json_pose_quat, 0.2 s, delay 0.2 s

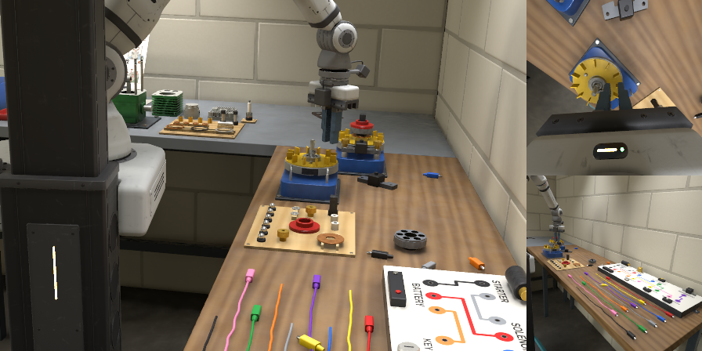R 315 -476 122, 1 -1 -100, -74 -67 0, 13. Base. Camera -1195 -299 473, 96 -2 -28, -1 -100 4
{"arm": {"position": [0.315, -0.476, 0.122], "rotation": [0.001, 0.914, -0.406, 0.004], "gripper": 0.013}, "base": [0.000, 0.000, 0.000]}

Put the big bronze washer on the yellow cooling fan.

{"arm": {"position": [0.216, -0.468, 0.120], "rotation": [0.002, 0.934, -0.356, -0.001]}}
